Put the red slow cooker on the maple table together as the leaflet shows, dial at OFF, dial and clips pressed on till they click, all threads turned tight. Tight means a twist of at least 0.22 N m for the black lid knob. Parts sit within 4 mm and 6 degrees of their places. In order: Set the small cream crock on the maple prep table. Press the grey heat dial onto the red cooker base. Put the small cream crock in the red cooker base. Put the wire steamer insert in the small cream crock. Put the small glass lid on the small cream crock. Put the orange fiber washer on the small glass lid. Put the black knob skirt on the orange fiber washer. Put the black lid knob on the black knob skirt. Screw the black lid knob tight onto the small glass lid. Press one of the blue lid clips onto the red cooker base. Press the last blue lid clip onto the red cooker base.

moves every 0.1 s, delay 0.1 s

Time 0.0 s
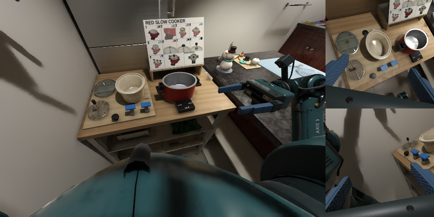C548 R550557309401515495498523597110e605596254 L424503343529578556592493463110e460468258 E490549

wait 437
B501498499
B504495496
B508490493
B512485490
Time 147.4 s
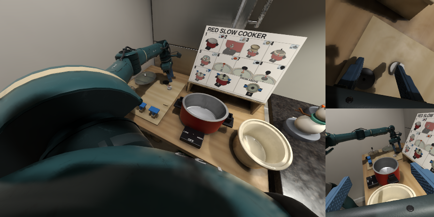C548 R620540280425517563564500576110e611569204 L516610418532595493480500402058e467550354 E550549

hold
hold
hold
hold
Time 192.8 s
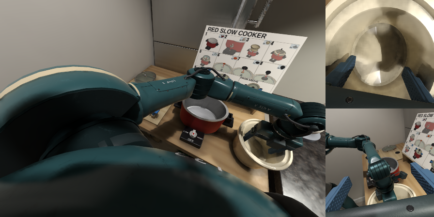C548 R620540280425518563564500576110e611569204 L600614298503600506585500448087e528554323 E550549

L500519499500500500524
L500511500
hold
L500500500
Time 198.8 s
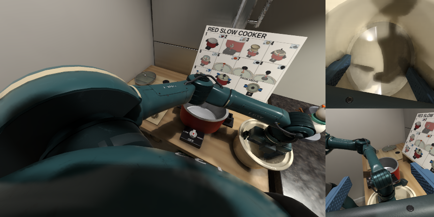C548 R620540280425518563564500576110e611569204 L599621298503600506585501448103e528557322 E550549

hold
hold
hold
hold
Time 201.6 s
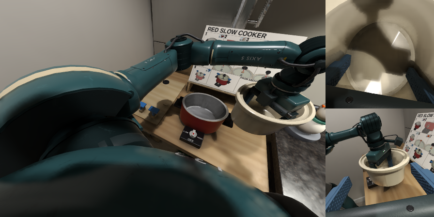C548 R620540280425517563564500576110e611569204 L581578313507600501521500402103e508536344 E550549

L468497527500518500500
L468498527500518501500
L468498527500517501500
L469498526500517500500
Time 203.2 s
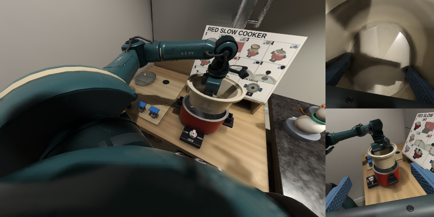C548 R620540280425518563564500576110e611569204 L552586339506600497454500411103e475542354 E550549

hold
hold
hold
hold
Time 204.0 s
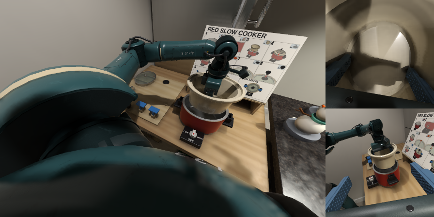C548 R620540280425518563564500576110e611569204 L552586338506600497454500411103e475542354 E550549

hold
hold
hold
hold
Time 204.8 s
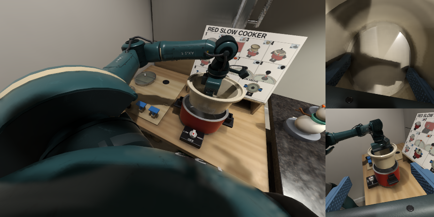C548 R620540280425518563564500576110e611569204 L552586338506600497454500411103e475542354 E550549

hold
hold
hold
hold
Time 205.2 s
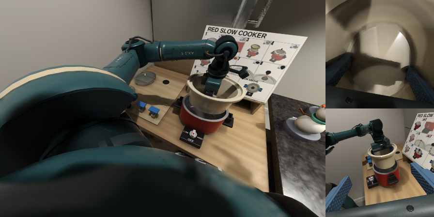C548 R620540280425518563564500576110e611569204 L552586338506600497454500411103e475542354 E550549

hold
hold
hold
hold
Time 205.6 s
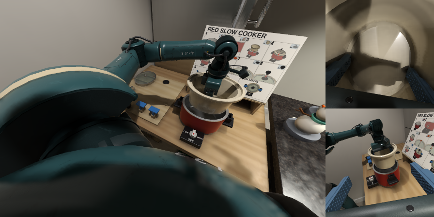C548 R620540280425518563564500576110e611569204 L552586338506600497454500411103e475542354 E550549

hold
hold
hold
hold
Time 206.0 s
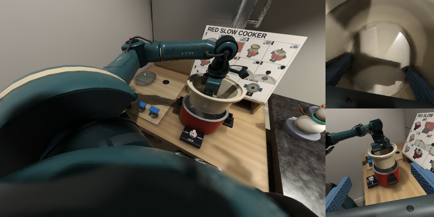C548 R620540280425518563564500576110e611569204 L552586338506600497454500411103e475542354 E550549

hold
hold
hold
hold
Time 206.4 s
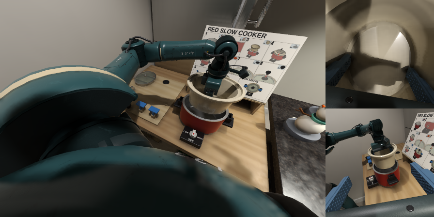C548 R620540280425518563564500576110e611569204 L552586338506600497454500411103e475542354 E550549

hold
hold
hold
hold
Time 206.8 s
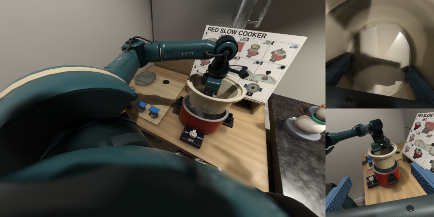C548 R620540280425518563564500576110e611569204 L552586338506600497454500411103e475542354 E550549

hold
hold
hold
hold
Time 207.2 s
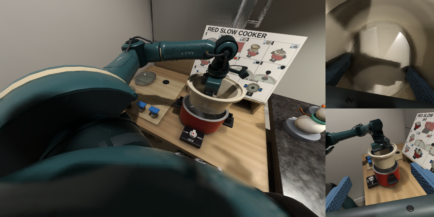C548 R620540280425518563564500576110e611569204 L552586338506600497454500411103e475542354 E550549

hold
hold
hold
L497509500
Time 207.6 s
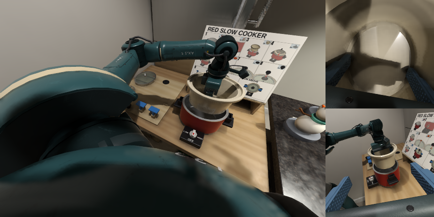C548 R620540280425518563564500576110e611569204 L552586338506600497454500411103e475542354 E550549

L495522500
L496530500
L499530500
L500527499
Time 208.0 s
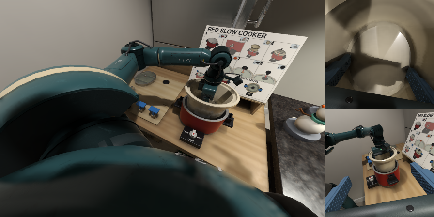C548 R620540280425518563564500576110e611569204 L550597339506600497454500411103e473547354 E550549

L500520499
L499516499
L499514500
L500507500e500499500
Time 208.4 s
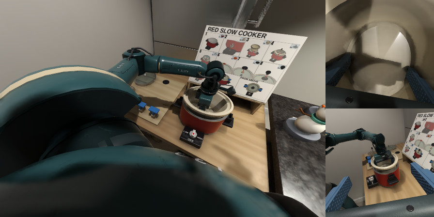C548 R620540280425518563564500576110e611569204 L550608339506600497454500411103e473551353 E550549

hold
hold
L500496499
hold
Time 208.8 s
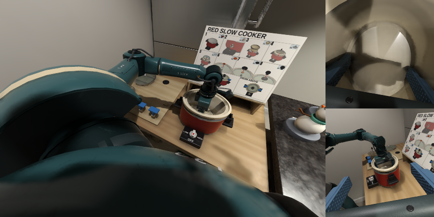C548 R620541280425518563564500576110e611569204 L550610339506600497454500411103e473551354 E550549

hold
hold
hold
hold
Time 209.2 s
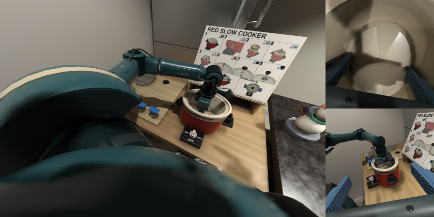C548 R620541280425518563564500576110e611569204 L550609339506600497454500411103e473550354 E550549

hold
hold
hold
hold
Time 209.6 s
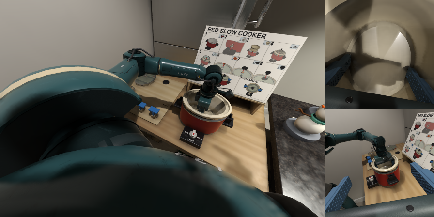C548 R620541280425518563564500576110e611569204 L550609339506600497454500411103e473550354 E550549

hold
hold
hold
hold
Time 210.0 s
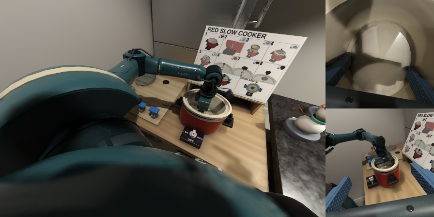C548 R620541280425518563564500576110e611569204 L550609339506600497454500411103e473550354 E550549

hold
hold
hold
hold
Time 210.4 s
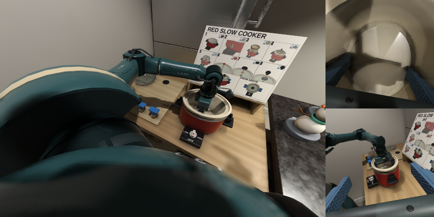C548 R620541280425518563564500576110e611569204 L550609339506600497454500411103e473550354 E550549

hold
hold
hold
hold
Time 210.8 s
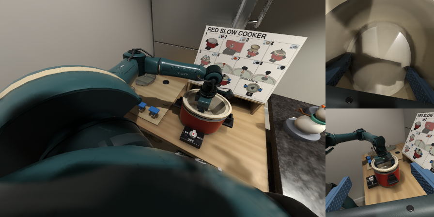C548 R620541280425518563564500576110e611569204 L550609339506600497454500411103e473550354 E550549

hold
hold
hold
hold
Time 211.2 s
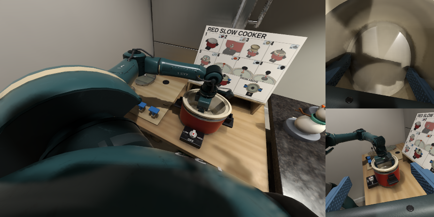C548 R620541280425518563564500576110e611569204 L550609339506600497454500411103e473550354 E550549

hold
hold
hold
hold
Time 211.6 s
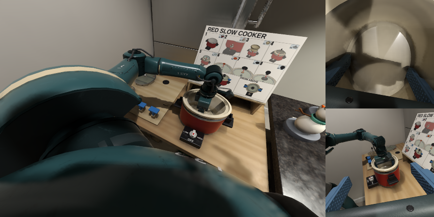C548 R620541280425518563564500576110e611569204 L550609339506600497454500411103e473550354 E550549

hold
hold
hold
hold
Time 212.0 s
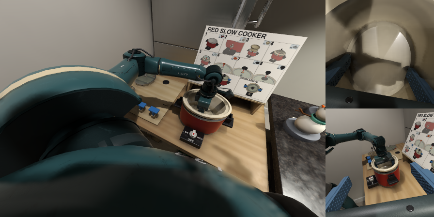C548 R620541280425518563564500576110e611569204 L550609339506600497454500411103e473550354 E550549

hold
hold
hold
hold
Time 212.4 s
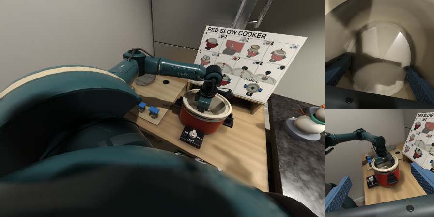C548 R620541280425518563564500576110e611569204 L550609339506600497454500411103e473550354 E550549

hold
hold
hold
hold
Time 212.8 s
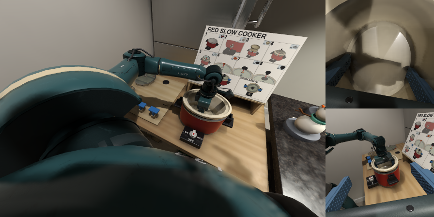C548 R620541280425518563564500576110e611569204 L550609339506600497454500411103e473550354 E550549

hold
hold
hold
hold
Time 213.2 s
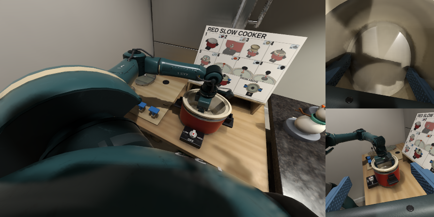C548 R620541280425518563564500576110e611569204 L550609339506600497454500411103e473550354 E550549

hold
hold
hold
hold
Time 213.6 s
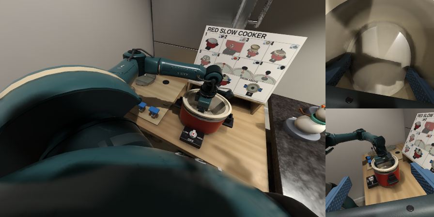C548 R620541280425518563564500576110e611569204 L550609339506600497454500411103e473550354 E550549

hold
hold
hold
hold
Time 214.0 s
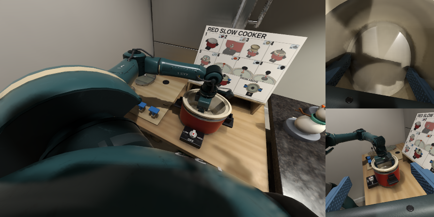C548 R620541280425518563564500576110e611569204 L550609339506600497454500411103e473550354 E550549

hold
hold
hold
hold
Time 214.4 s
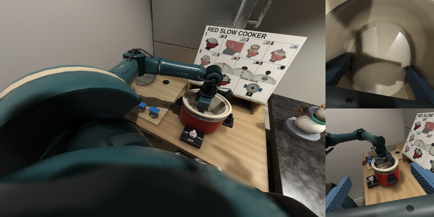C548 R620541280425518563564500576110e611569204 L550609339506600497454500411103e473550354 E550549

hold
hold
hold
hold
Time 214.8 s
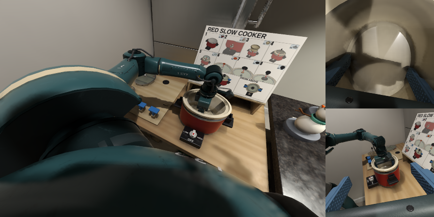C548 R620541280425518563564500576110e611569204 L550609339506600497454500411103e473550354 E550549

hold
hold
hold
hold
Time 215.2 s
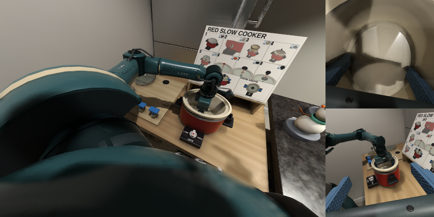C548 R620541280425518563564500576110e611569204 L550609339506600497454500411103e473550354 E550549

hold
hold
hold
hold
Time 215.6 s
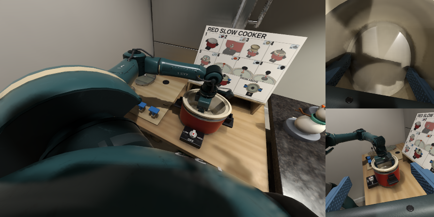C548 R620541280425518563564500576110e611569204 L550609339506600497454500411103e473550354 E550549

hold
hold
hold
hold
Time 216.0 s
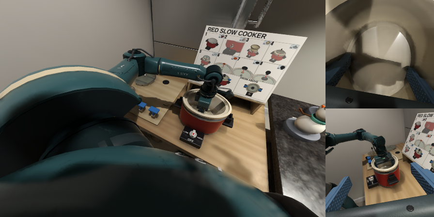C548 R620541280425518563564500576110e611569204 L550609339506600497454500411103e473550354 E550549

hold
hold
hold
hold
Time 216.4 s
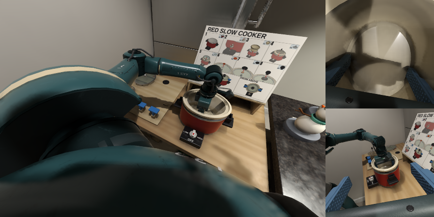C548 R620541280425518563564500576110e611569204 L550609339506600497454500411103e473550354 E550549

hold
hold
hold
hold
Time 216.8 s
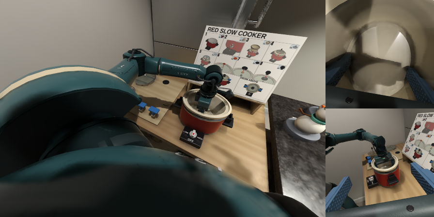C548 R620541280425518563564500576110e611569204 L550609339506600497454500411103e473550354 E550549

hold
hold
hold
hold
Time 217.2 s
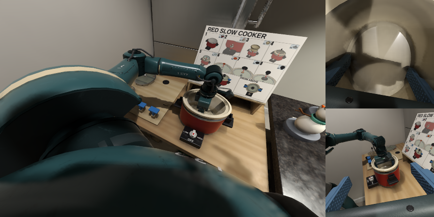C548 R620541280425518563564500576110e611569204 L550609339506600497454500411103e473550354 E550549

hold
hold
hold
hold
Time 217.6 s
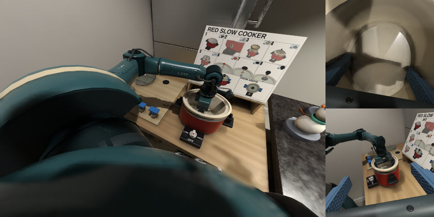C548 R620541280425518563564500576110e611569204 L550609339506600497454500411103e473550354 E550549

hold
hold
hold
hold
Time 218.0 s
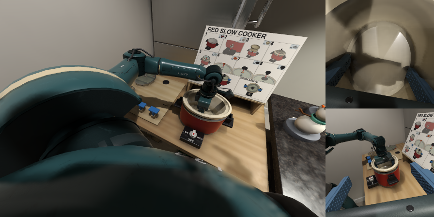C548 R620541280425518563564500576110e611569204 L550609339506600497454500411103e473550354 E550549

hold
hold
L499501500
L499505500
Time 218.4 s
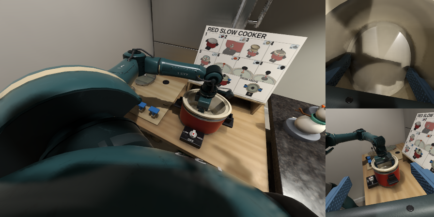C548 R620541280425518563564500576110e611569204 L550610339506600497454500411103e473551353 E550549

L499507499
L500507499499500500490
L500503499499500500490
L499503499500500501490
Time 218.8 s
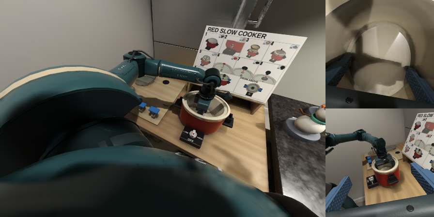C548 R620540280425517563564500576110e611569204 L550613339507600497454500411093e473552353 E550549

L499502500500500501495
L499501500500500500500
hold
L500497500
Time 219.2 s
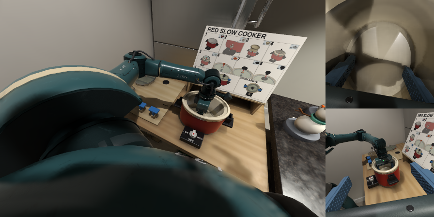C548 R620541280425517563564500576110e611569204 L550613339506600497454500411088e473552353 E550549

L500484500
L500469500
L500460500
L500457501500500500460
